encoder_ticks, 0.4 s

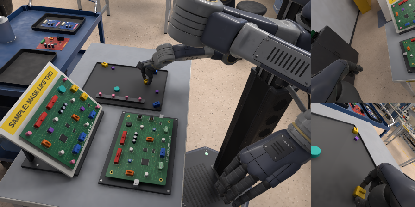R joints 6 -17 -7 111 -38 -86 78, 314 -307 23, 0 0 -100, 22 -98 0, 11, tips 15 29 124, 15 65 126, 6 44 74, -10 40 66, -22 39 59. L joints -11 104 84 127 -72 -102 -114, 328 382 308, 0 0 -100, -100 0 0, 96, tips 15 12 123, 21 -106 124, 4 -106 125, -13 -107 122, -28 -104 102. Torso joints 708. Base. Camera 596 540 751, -26 -66 -70, -94 33 4
2112,1858,1974,3312,1615,1068,2932,11,15,29,124,15,65,126,6,44,74,-10,40,66,-22,39,59,1928,3235,3005,3489,1234,886,753,96,15,12,123,21,-106,124,4,-106,125,-13,-107,122,-28,-104,102,708,0,0,2048

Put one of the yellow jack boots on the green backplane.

2112,1857,1973,3312,1615,1069,2933,5,15,33,124,15,61,126,6,44,74,-10,40,66,-21,39,60,1928,3235,3005,3489,1234,886,753,96,15,12,123,21,-106,124,4,-106,125,-13,-107,122,-28,-104,102,708,0,0,2048
